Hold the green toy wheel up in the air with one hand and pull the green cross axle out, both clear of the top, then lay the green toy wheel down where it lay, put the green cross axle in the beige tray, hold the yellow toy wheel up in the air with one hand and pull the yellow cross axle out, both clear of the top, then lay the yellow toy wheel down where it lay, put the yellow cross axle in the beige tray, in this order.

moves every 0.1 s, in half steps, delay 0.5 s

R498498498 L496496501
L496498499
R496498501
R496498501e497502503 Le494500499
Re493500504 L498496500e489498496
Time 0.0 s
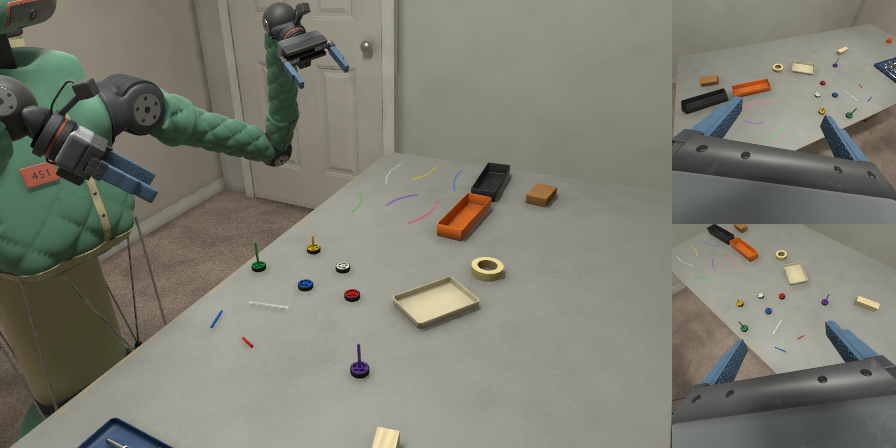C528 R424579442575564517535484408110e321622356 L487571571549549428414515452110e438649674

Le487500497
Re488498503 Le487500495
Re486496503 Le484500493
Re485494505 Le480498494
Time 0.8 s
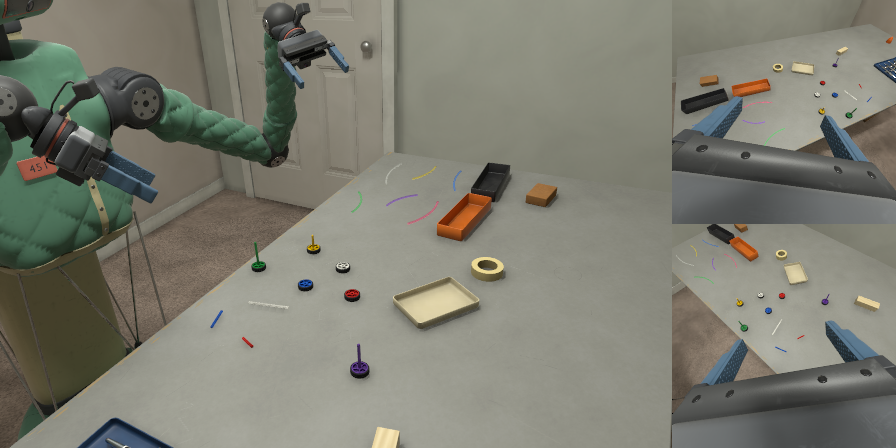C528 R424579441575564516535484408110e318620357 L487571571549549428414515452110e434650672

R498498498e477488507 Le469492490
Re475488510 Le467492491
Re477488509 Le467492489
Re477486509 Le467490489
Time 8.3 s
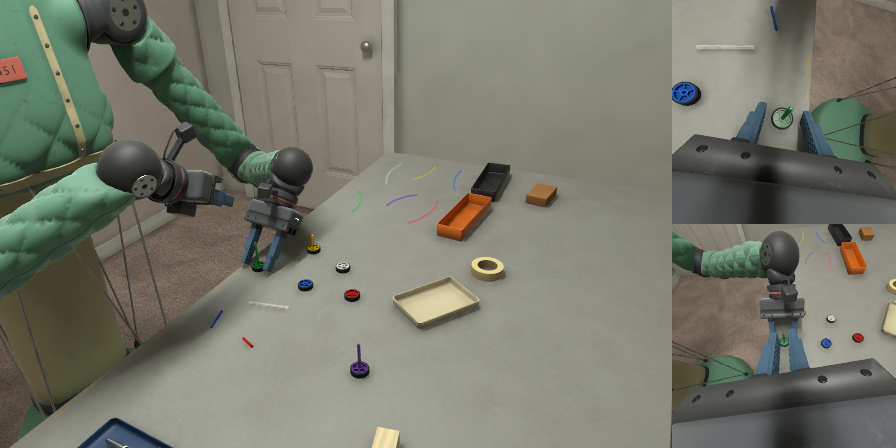C528 R442601474542559569589487457013e316610376 L448646487463575445417500555048e422644628

R501502504 L498480500
R504506509 L500464498496498499500
R505512513 L501450496492496500500e505502487
R508518519 L502440491485494499500e495508487
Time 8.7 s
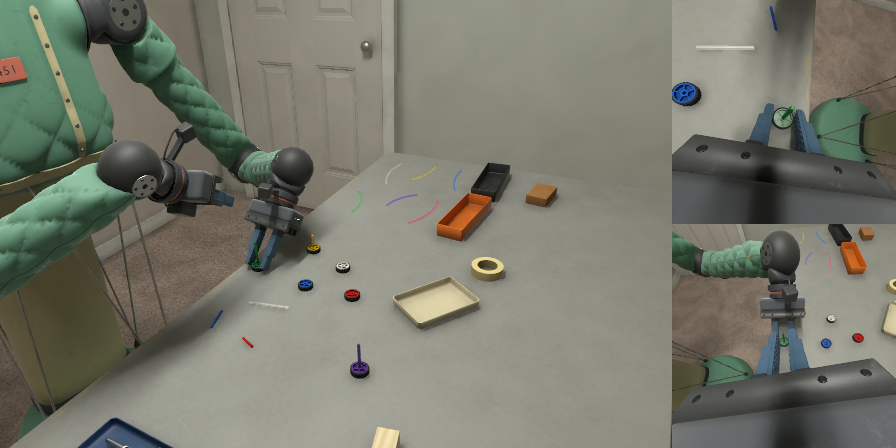C528 R442601474542559569589487457013e317610376 L448646487463575445417500556029e423643628

R511522522 L505438487479492497500e487512489
R513522522 L505448487477492497500e484512491
R513522522 L504460489481494498500e482512492
R510520518 L502470491485496499500
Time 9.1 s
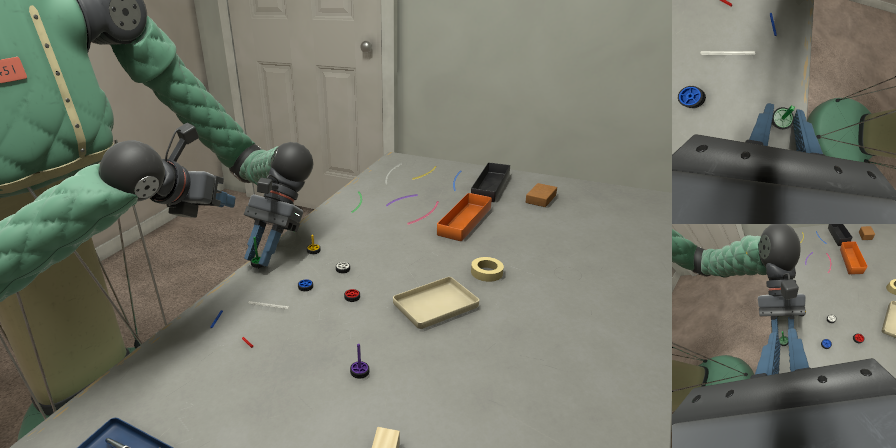C528 R443603475542559569589487457013e318612378 L449641487463574443417501555029e424643628

R507516515 L501480496492496500500
R502510510 L500490498496498499500
R501504506 L498496498
hold
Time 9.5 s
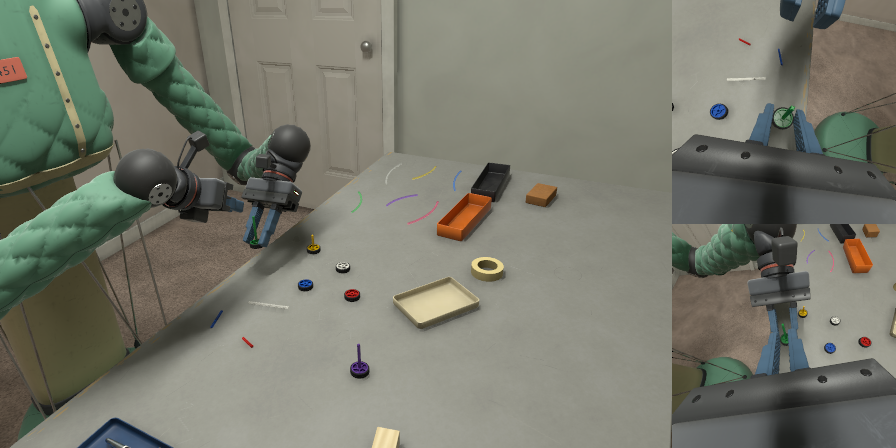C528 R446608479542559569589487457013e321615381 L450629485468565431414510550029e420645627

hold
hold
hold
hold
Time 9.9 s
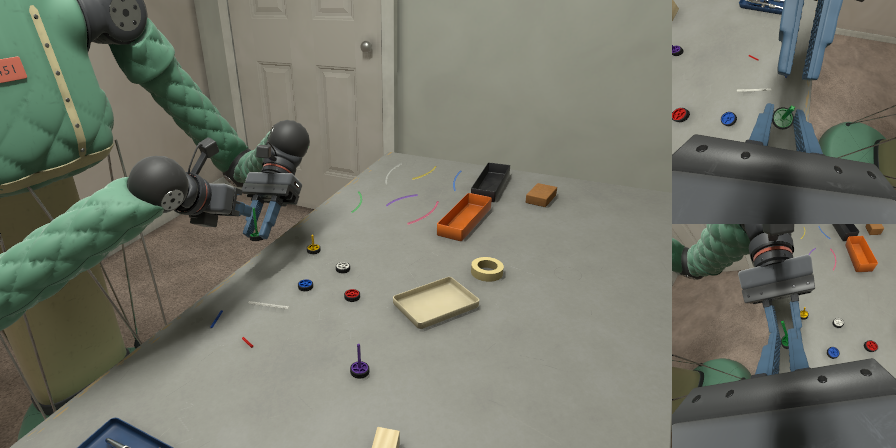C528 R448612482542559569589487457013e322617383 L451626484470561427413513547029e419646627

L496498499
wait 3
R499502506 L498498500
R502506510502500502500
R505510515
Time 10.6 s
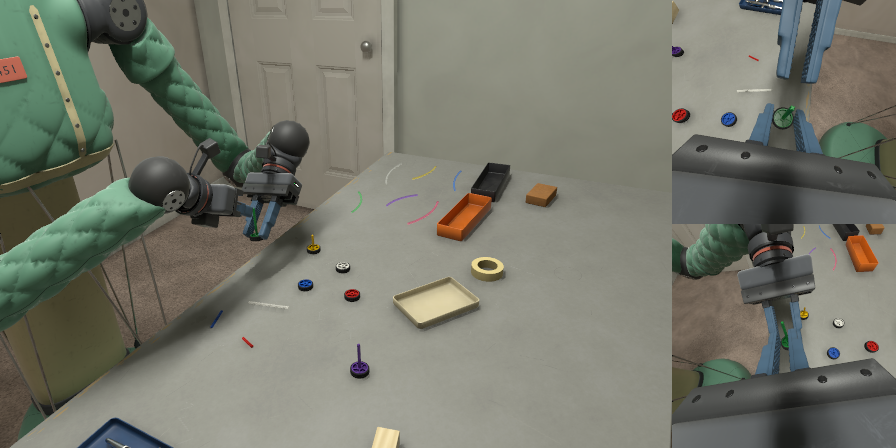C528 R448612483542559569589487457013e322617383 L450626484469561427413513548029e418646627

R508510519
R508512519
R506512517
R505510513
R504506509
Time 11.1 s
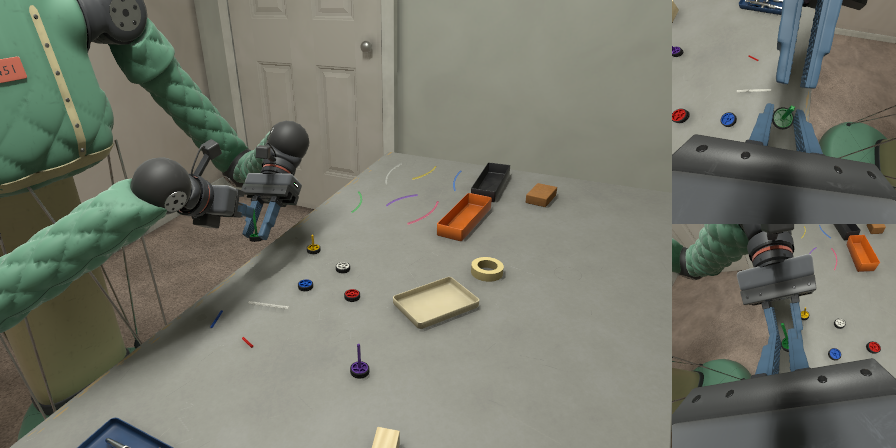C528 R449613484541558570589489457013e323618384 L450626484469561427413513548029e418646627

R502502508
R499500504
hold
R498498500500500500487
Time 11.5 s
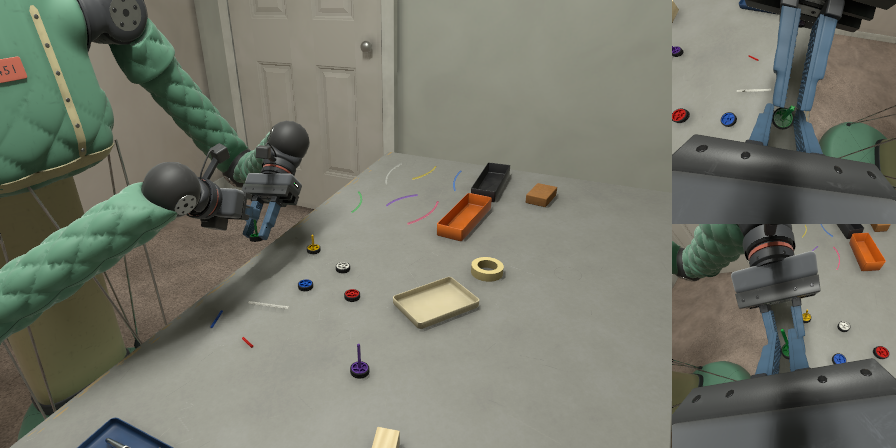C528 R451616488541558570590489457013e326620387 L451626484469561427413513548029e418646627

hold
hold
hold
hold
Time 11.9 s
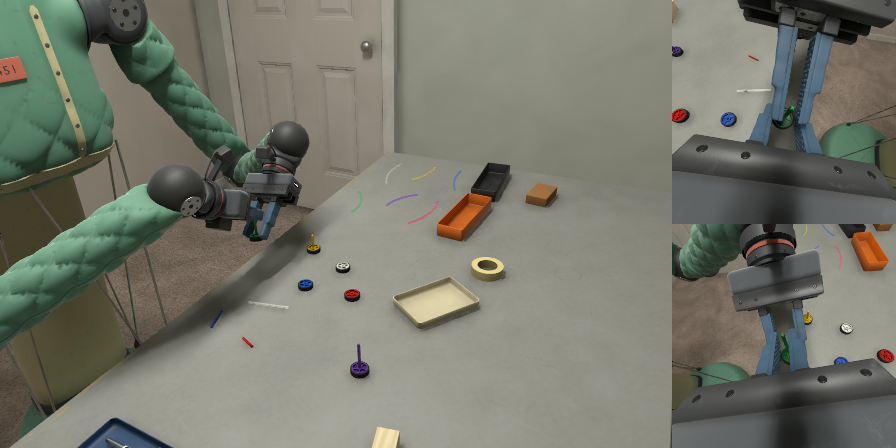C528 R452617489541558570589489457013e326620388 L450626484469561427413513548029e418646627

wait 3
R496496499
R496492499
R496486499
R494480501
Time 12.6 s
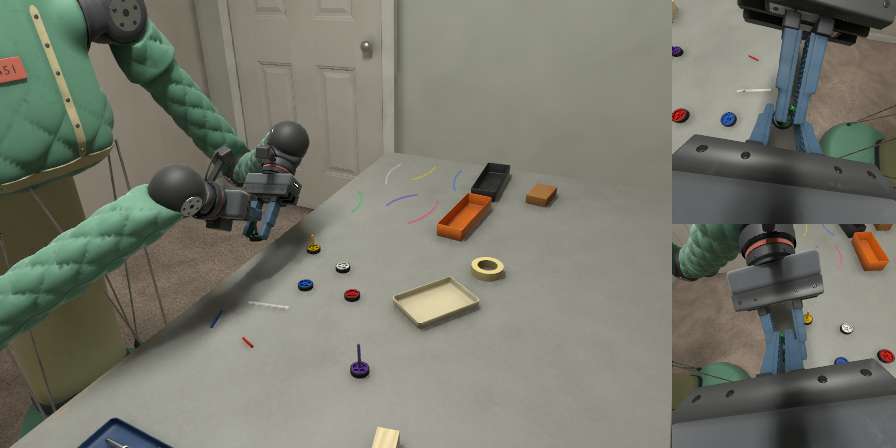C528 R452617489541558570589489457004e327620388 L450626484469561427413513548029e418646627

R495478503
R495474503
R497474503
R497474505
R498474502 L496498501502500500500
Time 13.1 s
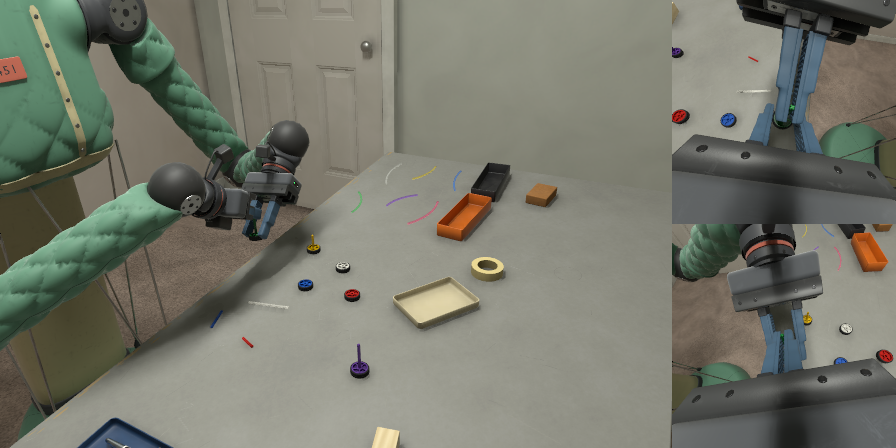C528 R452616489541558570589488457004e327620387 L450626484469561427413513548029e418646627

R506468488492498502500 L496504501504502501500
R519464473484496503500 L495510503506502501500
R551480464477494505500 L493524508513504501500
R582500463471492507500 L492536512521506501500
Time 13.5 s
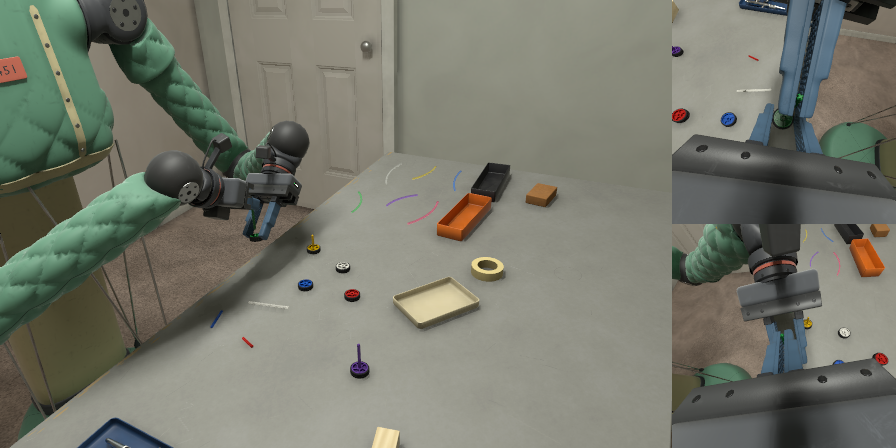C528 R452611490541558570589489457004e329618387 L451626484470561427413513547029e418646627

R597510466467492507500 L491550516525508503500e525490494
R597514468467492507500 L491558516523508503500
R599512468467492507500 L490554510515506501500
R597512468467492507500 L495540503
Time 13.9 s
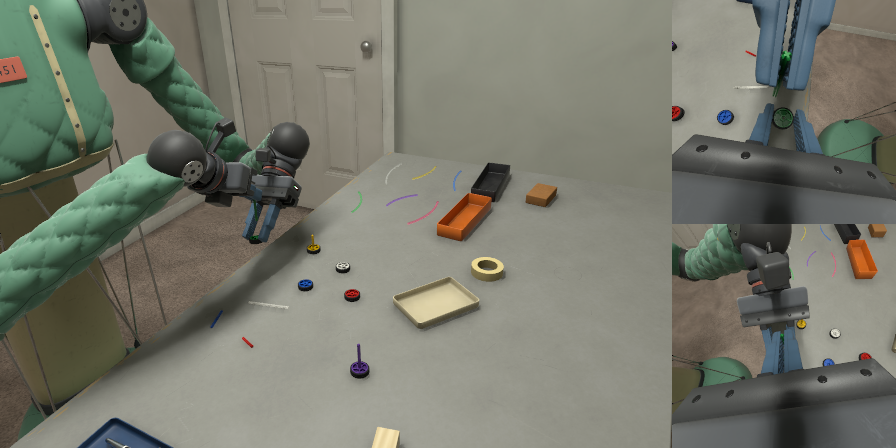C528 R457605486538566565591486461004e338611384 L450630484468565431414510550029e420645627

R597512468465492508500 L496526501502500500500
R599512466465492508500 L496514501502500500519
R597512466467492507500 L498504500
R599512466467492507500
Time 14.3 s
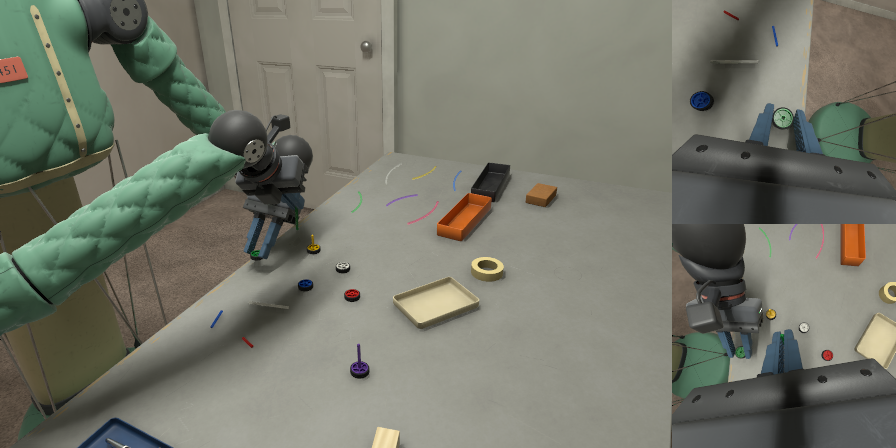C528 R480609478529582549594484471004e361597386 L449642487463574444416500555029e423643628

R599512466466492505500
R597512468466492505500
R593522467464492506500 L498488502
R585536469464492506500 L504476509
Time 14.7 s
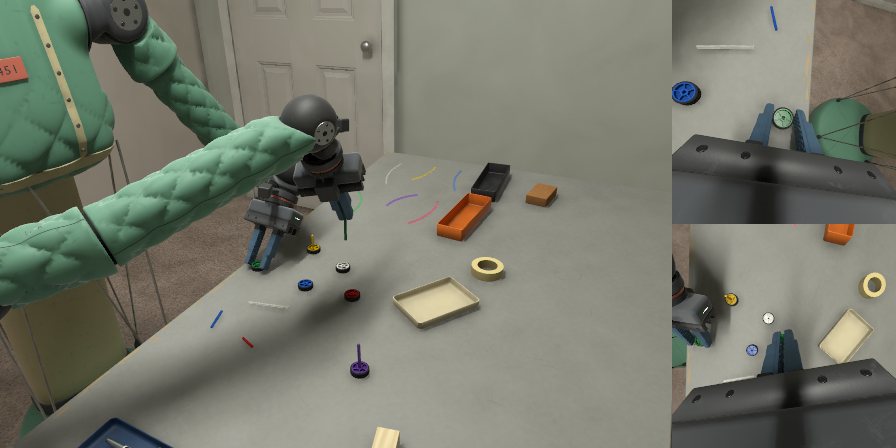C528 R502613471520594529597485481004e382582394 L448646487463575445417499555045e422643629

R572556472462490506500e573478607 L515460519498498500500e511494504
R554568478465490508500 L525448531496496501500e509488514
R535572482469492507500 L540448549494492501500e507480533
R517562486474494504500 L555454564493486504500e501476549
